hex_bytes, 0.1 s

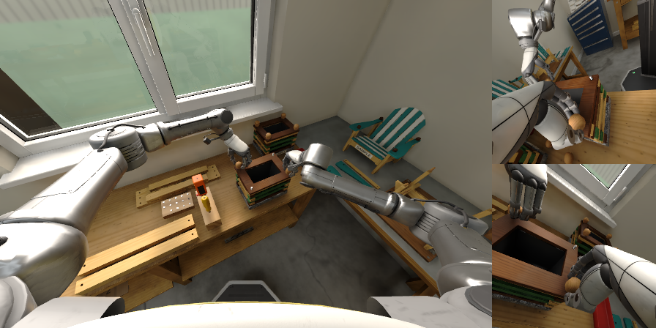R 199 597 477, 0 100 0, -21 0 98, 27, tips 15 29 134, 26 71 135, 7 73 135, -11 66 131. L -34 593 517, -1 100 0, -91 -1 42, 29, tips 15 -27 134, 25 -72 135, 6 -73 135, -11 -68 131. Base. Head 0 49. Camera 787, 0 75 66, 100 0 0

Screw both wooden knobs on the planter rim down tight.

8008008008057FF5E7AF17FA7F37FE8008008008008008008008008008008008007FA8065E2B00800800800800800800800800800800800800800800800800800
